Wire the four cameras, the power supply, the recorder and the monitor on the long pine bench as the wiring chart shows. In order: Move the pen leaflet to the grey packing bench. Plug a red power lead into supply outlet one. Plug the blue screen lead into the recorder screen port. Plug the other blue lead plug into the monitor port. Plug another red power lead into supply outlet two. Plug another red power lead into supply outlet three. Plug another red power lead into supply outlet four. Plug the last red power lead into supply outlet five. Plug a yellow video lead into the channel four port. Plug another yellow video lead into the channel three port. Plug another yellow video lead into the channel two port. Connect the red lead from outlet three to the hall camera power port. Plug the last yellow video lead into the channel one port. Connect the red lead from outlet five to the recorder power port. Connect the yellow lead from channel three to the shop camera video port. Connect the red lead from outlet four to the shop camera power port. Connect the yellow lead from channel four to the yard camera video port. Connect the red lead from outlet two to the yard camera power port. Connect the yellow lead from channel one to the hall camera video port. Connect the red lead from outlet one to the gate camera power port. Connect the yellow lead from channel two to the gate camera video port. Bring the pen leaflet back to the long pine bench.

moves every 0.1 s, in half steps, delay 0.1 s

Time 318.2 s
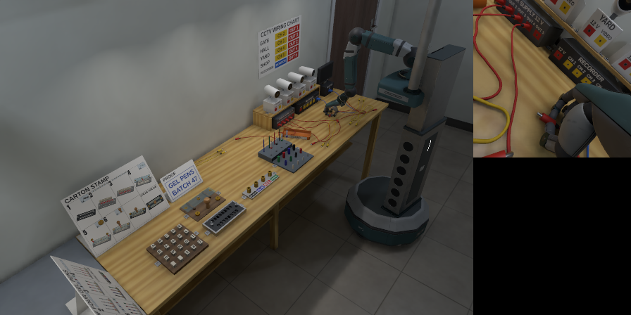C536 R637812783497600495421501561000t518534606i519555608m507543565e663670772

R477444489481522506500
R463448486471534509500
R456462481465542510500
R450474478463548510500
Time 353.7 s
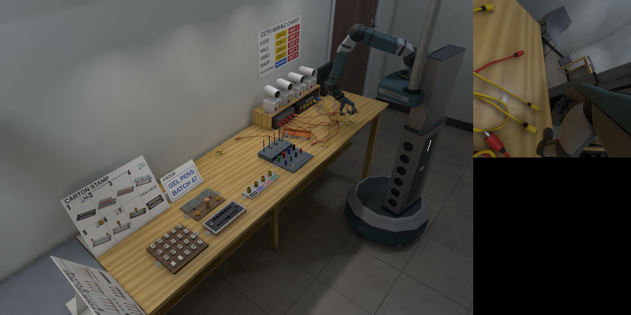C536 R659798752501595470600500502013t517527606i517566607m506543574e657661754

R505568491t501500500i500501500m500500501
R502548496
R500528500t500499501
R502516500
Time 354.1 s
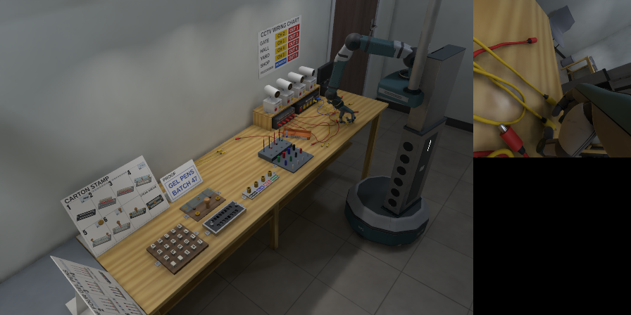C536 R659811751502595470600499504013t518527606i517567607m507543574e653674754

R500508500
R500506500
hold
Ri500500501
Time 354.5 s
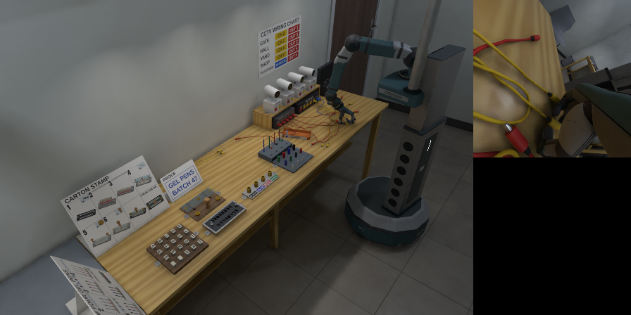C536 R659813751502595470600500504014t517527607i517567607m506543574e652676754

hold
hold
Rt500505500i500495501
hold
hold
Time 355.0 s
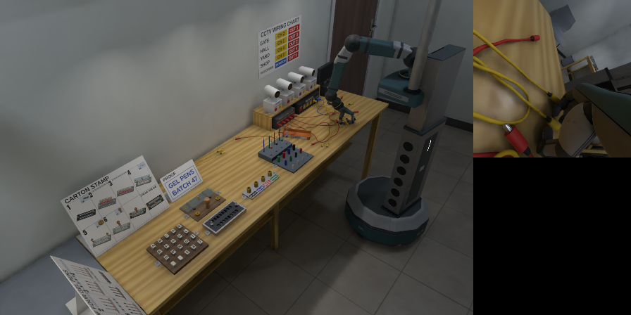C536 R659813751502595470600500504013t517527607i517566607m506543574e652676754

Ri500495500
Rt500502500i500495500
Rt500498500i501495500
Rt500496500i500495501
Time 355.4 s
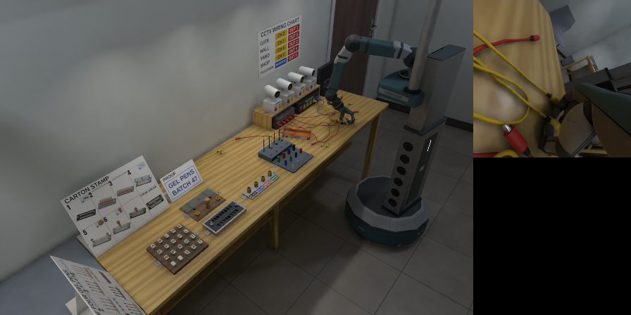C536 R659813751502595470600500504005t517532607i518560608m507543574e652676754

hold
Ri500495501
Ri500495500
Rt500501500i500499500
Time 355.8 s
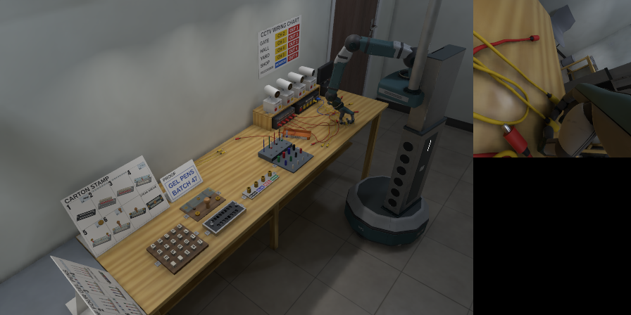C536 R659812751502595470600500504006t517528607i519555608m507543574e652676754

Rt500504499i500499499m500500499
Rt501506498i501497498m500500497
R500502500t501506497i501496497
Rt500504498m500500497
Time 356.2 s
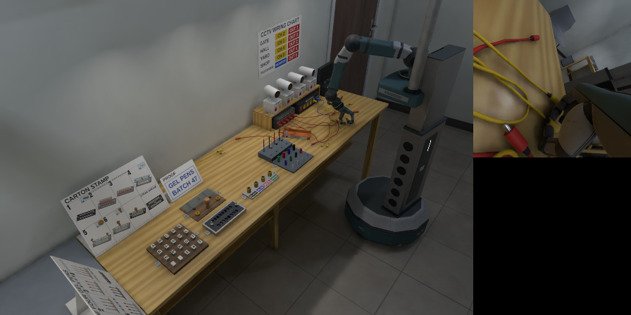C536 R659813751502595470600500504003t518531606i519554607m507543573e652676754

Rt500504498i501494497m500500497
Rm500500497
Rm500500497
hold
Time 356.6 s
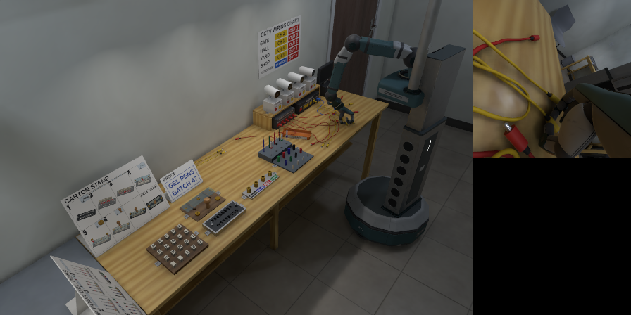C536 R659812751501595470600500504001t519533606i519555608m507543569e652676754

Rt499502498m500500497
hold
R502502500504504500500m500500497
R502502500512512499500
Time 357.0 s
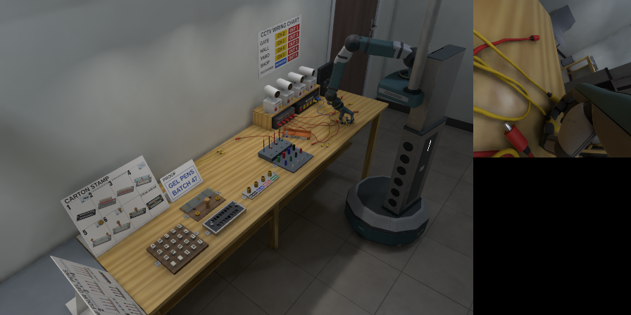C536 R659812751501596471600500504001t519533606i519555608m507543566e652676754

R500502500518518500500
R500502500520522498500t499502499i501493497m500501498
R500502500518520498500
R502502500510512499500
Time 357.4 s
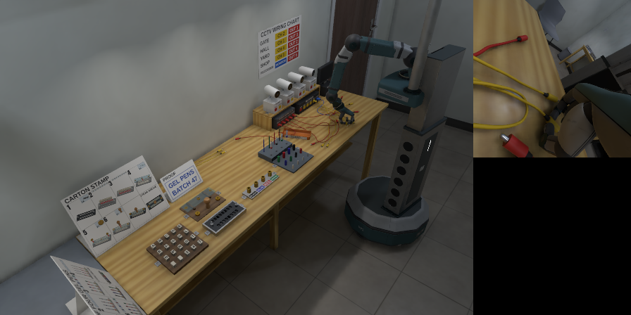C536 R659813751499599484599499490001t518533606i519555608m507544564e652675752

R502502500504504500500
hold
hold
hold
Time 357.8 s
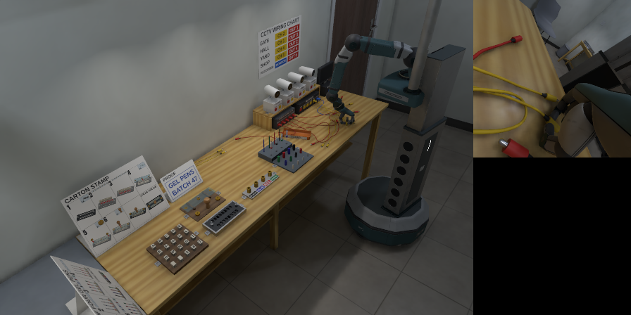C536 R659813751499599487599500487002t518533606i519555608m507544563e652675752

hold
Rt499504497i502491495
R500498500t500509495i503487492m500500501
R500484502498496504500t500512493i503484489
R497468506493492507500t500510494i503485490m500501500
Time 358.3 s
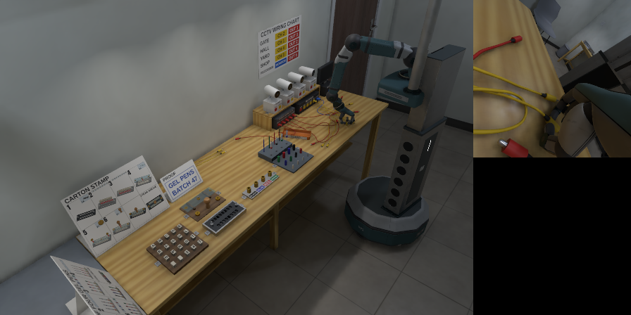C536 R659812751498599487599500487001t518534606i519555608m507544563e652674751

R494454515482478514500t499505497i502489493m500501499
R489450525471462525500t500503498i502490494
R484460532466452530500t500505497i502489493
R482472534468446535500t501507496i500487492
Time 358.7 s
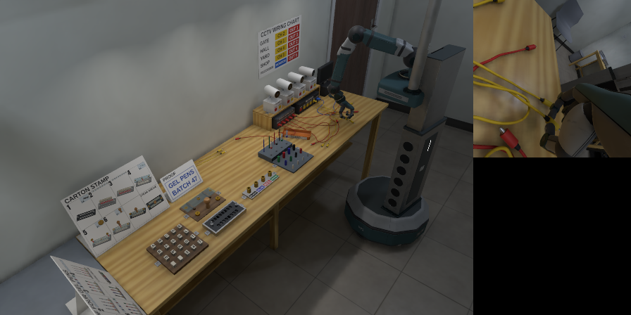C536 R657803755489595469599514507001t517534606i522555608m507545563e656664755

R482480534470442535500t501506497i500488493
R482486532474438535500t500503498i502491494
R480490532478436534500
R480494532480436532500
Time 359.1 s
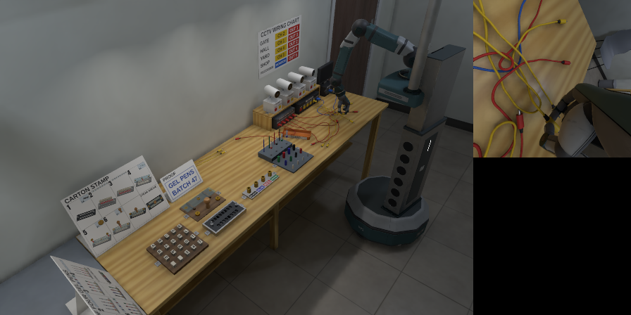C536 R653798761486581444580543542001t518534607i519555608m507545563e662658762

R480496534484434532500
R482496532486430531500t499504497i502490494
R482498532491430529500t499505497i502488493
R480500532493430527500t500507496i503487492
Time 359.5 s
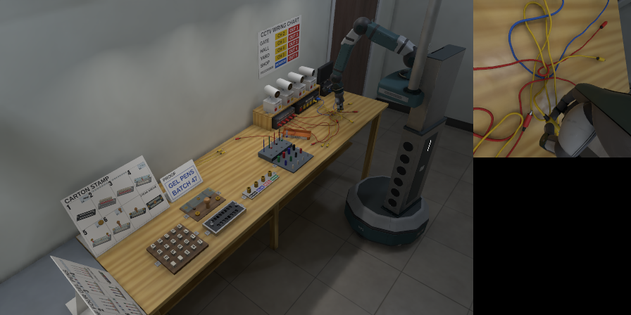C536 R649797768501572430539564566001t518534606i519555608m507545563e666657767

R480502530495428526500t500509495i503486490
R480502530497426524500t501510494i502485489
R480502530499426522500t501512493i504483488
R480502530502428520500
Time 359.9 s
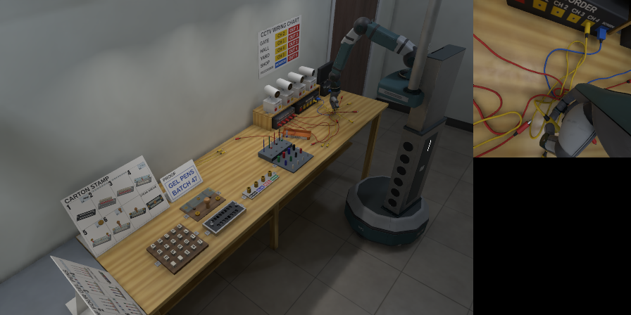C536 R645797775529572437481569570001t518534606i519555608m507545563e667658770

R481502528504426519500
R481502528506426517500i504484488
R481504528508426515500
R479504528510426515500
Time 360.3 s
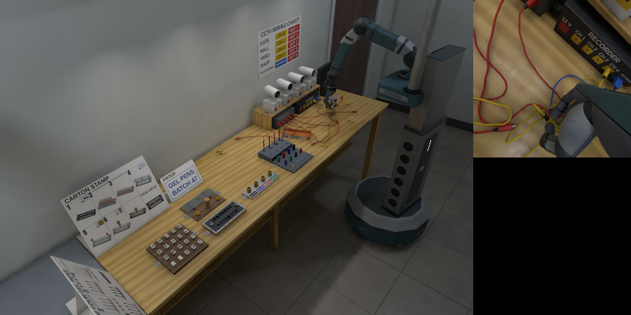C536 R642798782546578458443562553001t518534606i519555608m507545563e667658771

R479504528513426514500
R481502526513426512500
R479504528515426510500
R479504528517426508500
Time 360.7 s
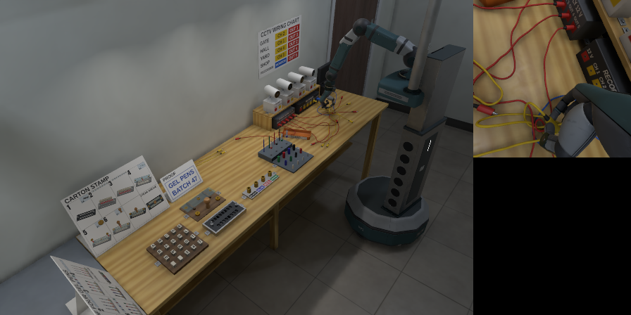C536 R637799790552586499415551513001t518534606i519555608m507545563e666659770

R479506528519426508500
R476506529521428507500
R476508531522430505500
R476510531524430503500
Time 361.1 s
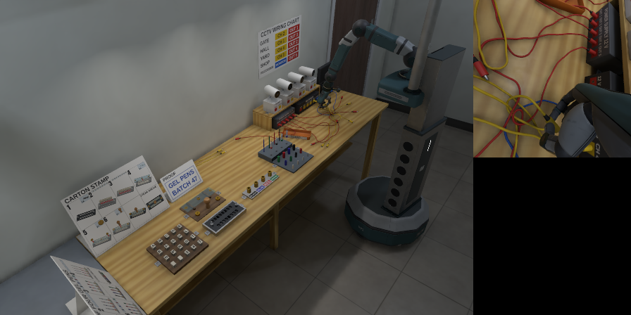C536 R632800797540586533415548477001t518534606i519555608m507545563e665660770

R472514533526430503500t500511494
R470514537526434501500
R467518538524444501500
R467520538520456500500
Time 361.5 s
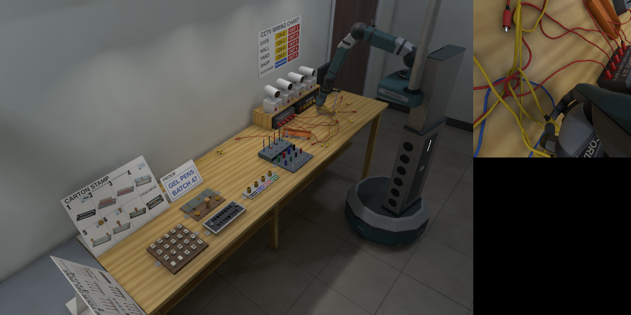C536 R623804807512576564436555446001t518534606i519555608m507545563e663666771

R474520531514472500500
R482514520508486501500
R489508511t500509495i503485489
Rt499505498i502489492
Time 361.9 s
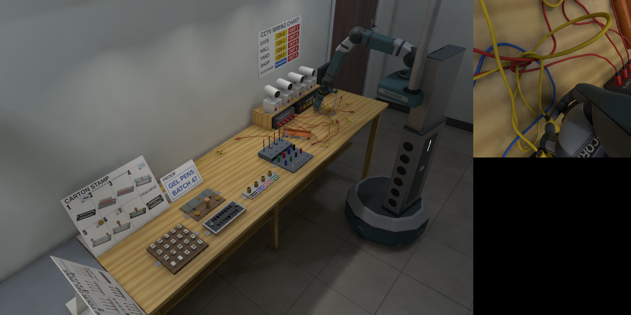C536 R619806812502571570444559442001t518534606i519555608m507545563e663671772

R500500500t499502499i502491494
Ri501490493
hold
hold
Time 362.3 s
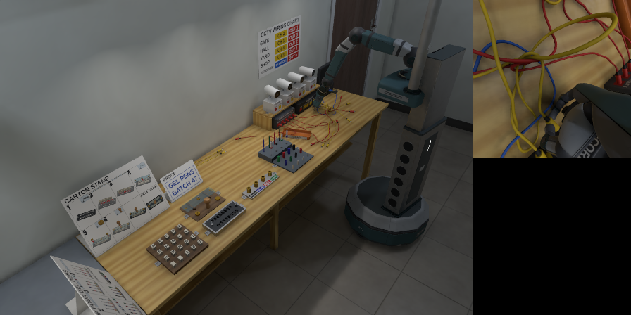C536 R618807812502571570444559442002t517533607i520555608m507545563e662672772

hold
hold
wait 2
R495496511500502500500
R491494521
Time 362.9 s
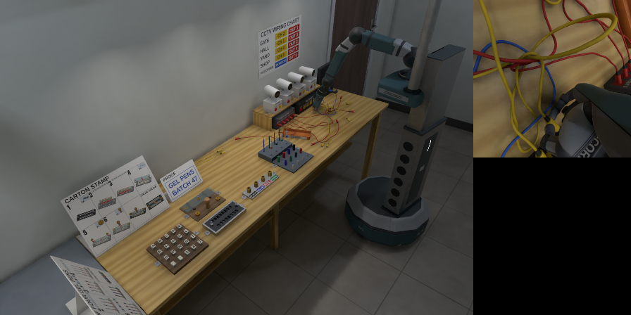C536 R618807812502571570444559442002t517533607i520555608m507545563e662671772

R490496519
R488500515
R489500511
R493500507
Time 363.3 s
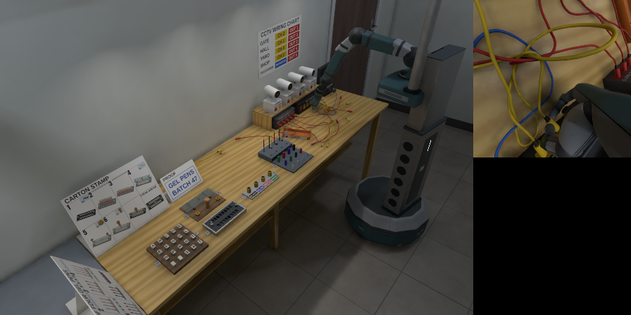C536 R616806816503571570443559443002t517533607i520555608m507545563e663673773

R496500504
R498500502
Rt501503498
hold
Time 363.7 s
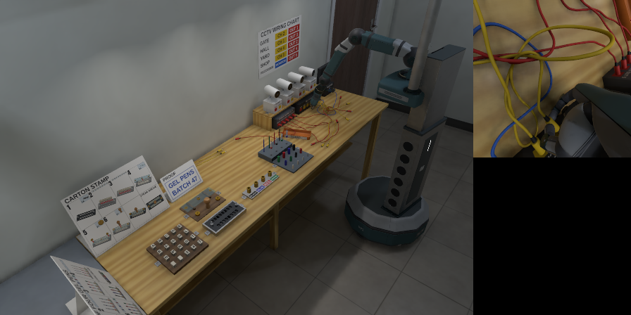C536 R615806817503571570443559443002t517533607i520555608m507545563e663673773

hold
hold
R498498500t500502498i500492494
R494498497t500501499i500493495
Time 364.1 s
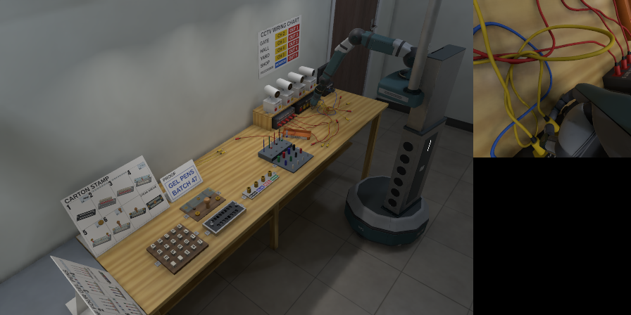C536 R615806817503571570443559443002t518533607i520555608m507545563e663673773

R492496497
R492496497
R494496497i502492495
R496498500t500502498
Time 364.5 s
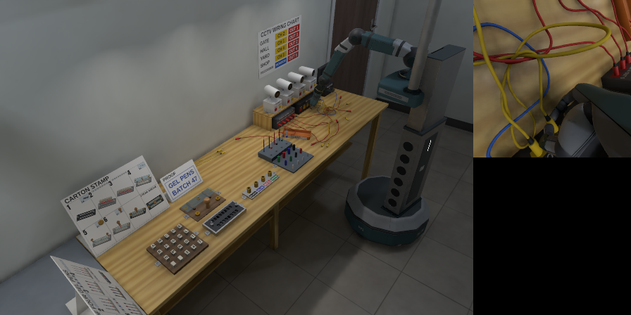C536 R614806816503571570443559443003t518533607i519555608m507545563e662673773

Ri502491494
Rt499503498
hold
Rt499504498i501489493m500500501
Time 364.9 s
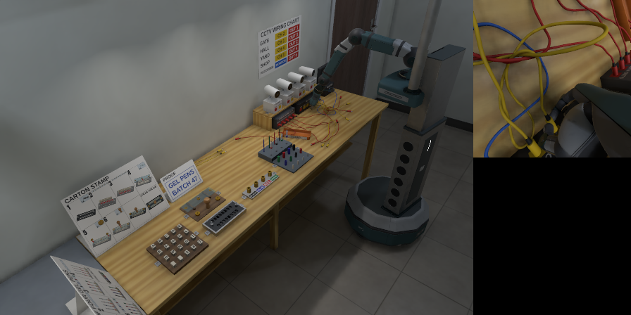C536 R614805816503571570443559443002t519533607i520555608m507545563e662673773

R496498504t500510495i503485489m500499501
R493498507t500513493i503482487
R491498509t500514492
R491496511i504483487m500500499
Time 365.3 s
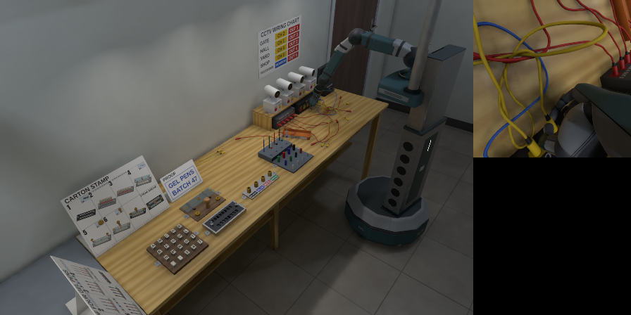C536 R613806816503571570443559442002t518533607i519555608m507545564e662674773

R491494511t501513493
R489494511
R489494511
R489494511
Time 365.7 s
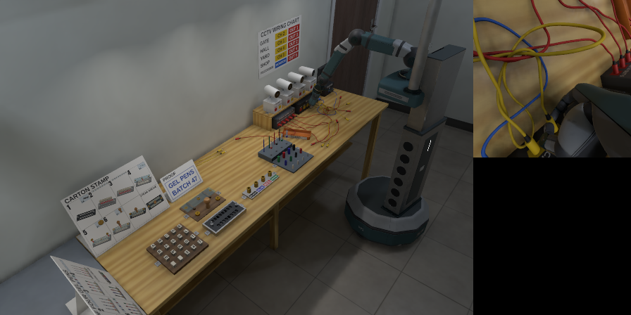C536 R612806817503571570444559442001t519534606i519555608m507545563e662675773

R489494511
R489492511
R488492513
R488492513
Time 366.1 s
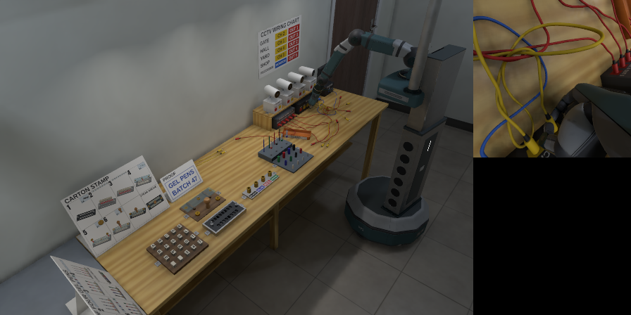C536 R612806817503571570444559442001t519534606i519555608m507545563e662675773

R491492509
hold
R491492509
hold
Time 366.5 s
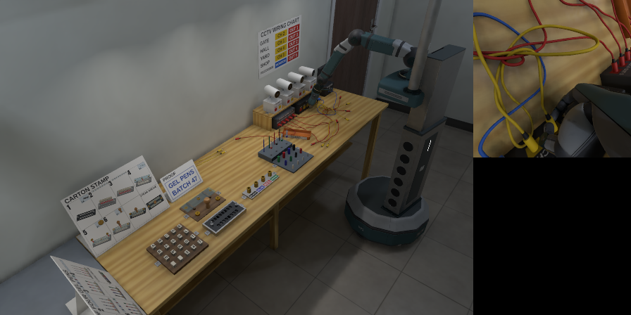C536 R612805818503571570444559442001t519534606i519555608m507545563e662675773

hold
R495492505t499512494i504482486
R498494504
R500494502
R502496500
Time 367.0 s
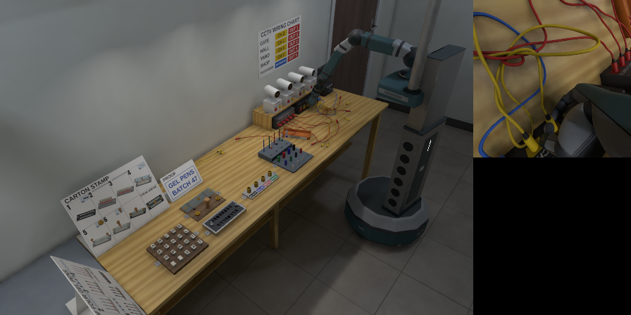C536 R612805818503571570444559442001t518534606i519555609m507545563e662675773

hold
R500496500
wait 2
R500500500
hold
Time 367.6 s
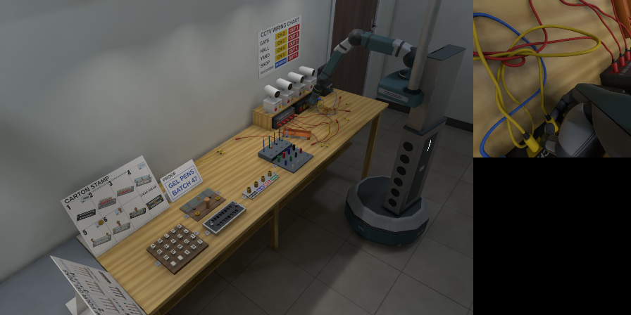C536 R612805818503571570443559443001t518534606i519555609m507545563e662675773

hold
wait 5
Rt500508497i502486490
Rt500502499i501495497
Rt500499500i500501500
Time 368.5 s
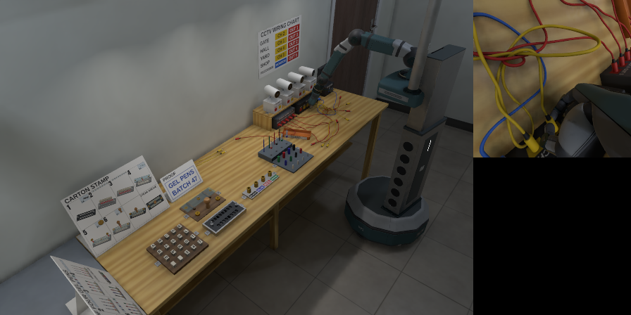C536 R612805818503571570443559443001t518534607i520555609m507545563e662675773

Rt500496500i499504500
Rt500494500i499506499m500500501
Rt499492500i498512499m500499505
Rt499495500i498509499m500499506
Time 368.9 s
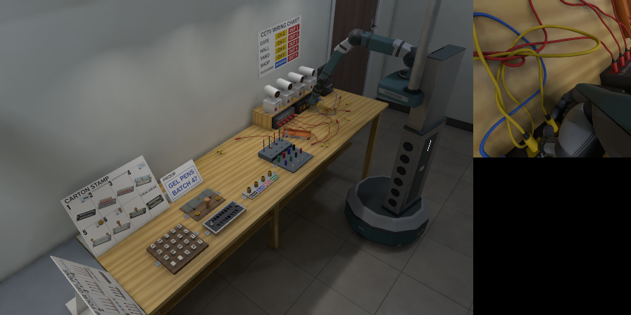C536 R612805818503571570443559443010t518528607i518562608m507544564e662675773

Rt500500499i499505500m500500506
Rt501502500m499500506
Rt500502500i500499500m499500505
R500496496m500500504
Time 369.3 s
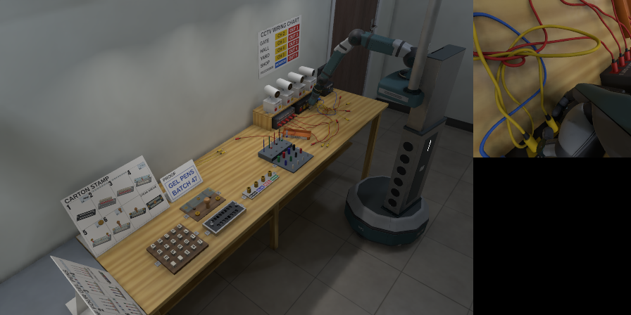C536 R612805818503571570443559443013t518527606i517567608m506544572e662675773

R504484484500498500500
R514472469500496500500
R536460454500498500500
R560454451498506502500
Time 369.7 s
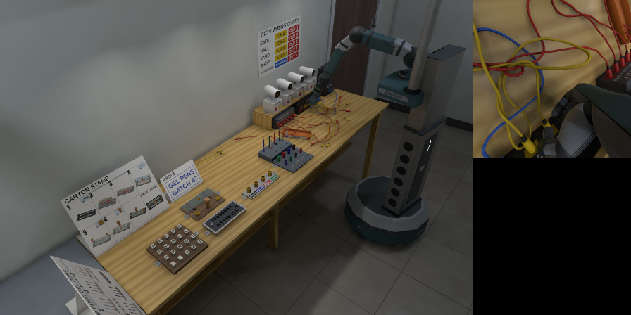C536 R614801813502571570444559442013t517528606i517566608m507544574e662670771

R579464475495524505500
R588478502493540509500
R590484519491546511500
R590486523491548511500
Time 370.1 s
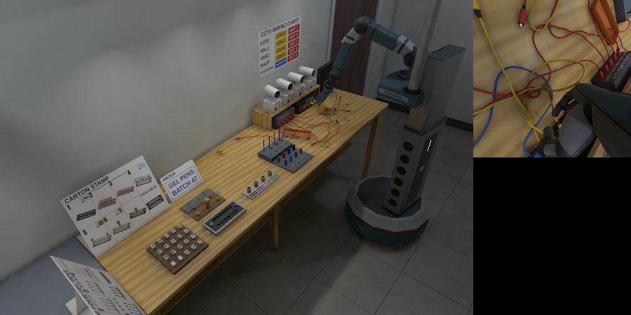C536 R631794809511574566430553452012t517528606i517566608m507544574e668657771

R590486525493550511500
R590486527492550513500
R590488527492550513500
R588488526492550513500
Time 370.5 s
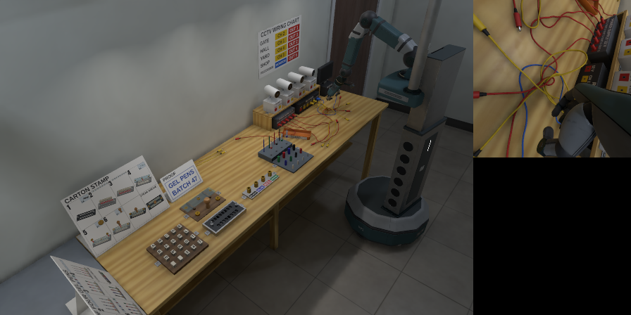C536 R653791814528581552411542483012t517528606i517566608m507544574e679650779

R588488526494550513500
R588488526494552513500
R588488526494552513500
R587488528494552513500
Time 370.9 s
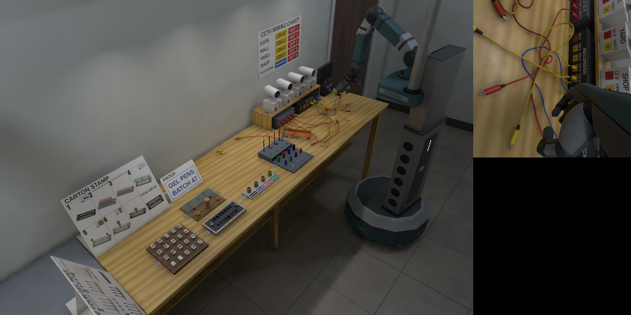C536 R669789818535586537406533513012t517528606i517566608m507544574e687647783

R587490528496552516500
R588490526496552516500
R588490524496552516500
R586490526498552516500
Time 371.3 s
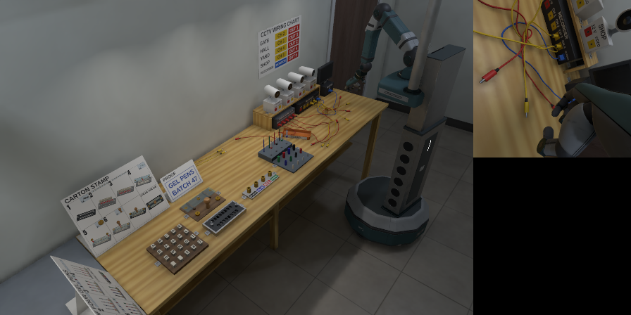C536 R687787822536591519416523548012t517528606i517566608m507544574e699644789

R586490524498552516500
R588488524500552516500
R588490524500552516500
R588490524500552516500
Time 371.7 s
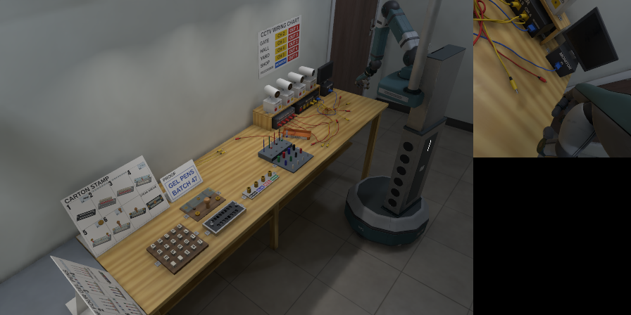C536 R705785827529596505439515578012t517528606i517566608m507544574e712642793

R586490524502552516500
R588490524504552519500
R588490522504552519500
R588490522504552519500
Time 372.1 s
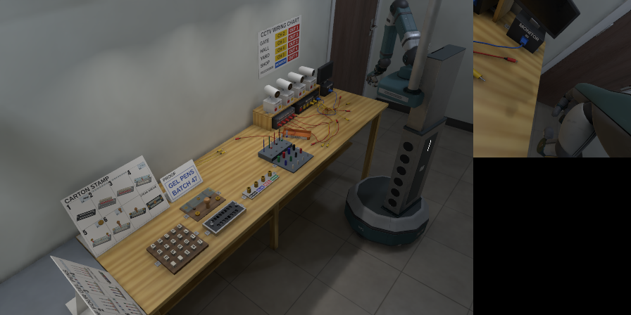C536 R722783832516599497472507596012t517528606i517566608m507544574e725641794

R588490522504550517500
R588490522506550517500
R590490523508550517500
R588490522508548517500
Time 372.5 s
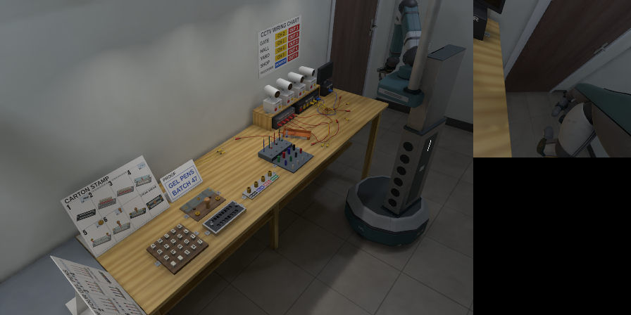C536 R740781837500600497510502599012t517528606i517566608m507544574e737641794

R580492519506542515500
R567494514507536513500
R547496510505526509500
R530496505504514504500
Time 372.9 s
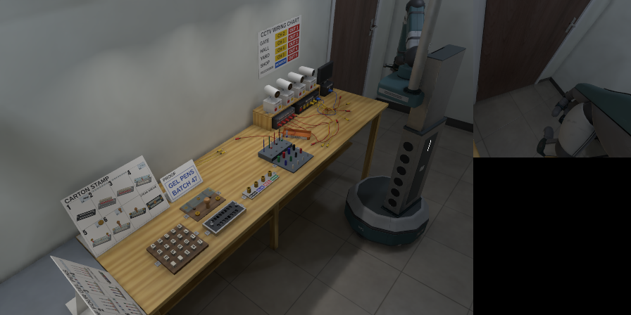C536 R754779841489599504539501592012t517528606i517566608m507544574e747641793

R516498502502506502500
hold
hold
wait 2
B500500504
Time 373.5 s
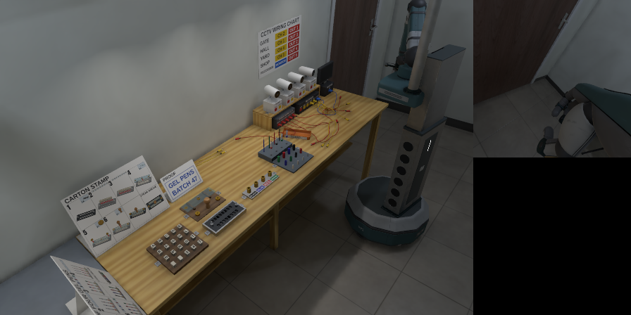C536 R757779842487599506543500590012t517528606i517566608m507544574e749641792

B500500510
B500500516
B500500523
B500500529
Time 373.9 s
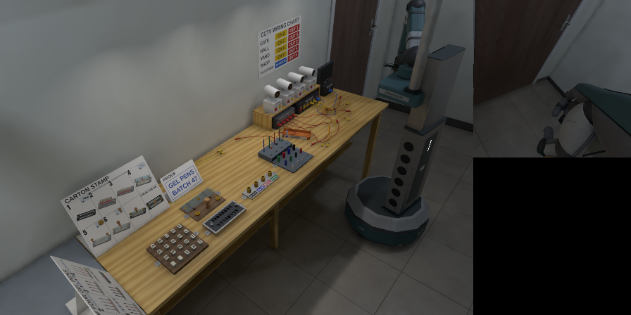C536 R754779842487599505541500591012t517528606i517566608m507544574e747641793

R498500500 B500500535
B500500541
B500500547
B500500551
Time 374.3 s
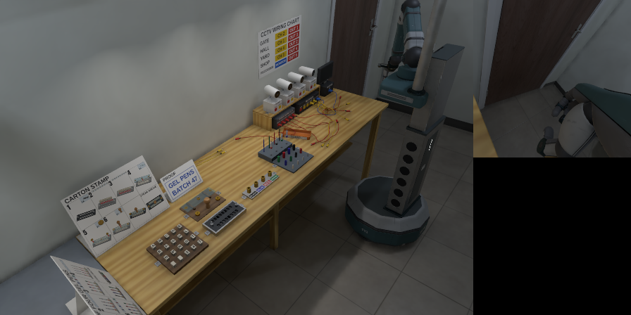C536 R740779843487599504531500595012t517528606i517566608m507544574e739641793

B500500556
B500500561
B500500566
B500500569
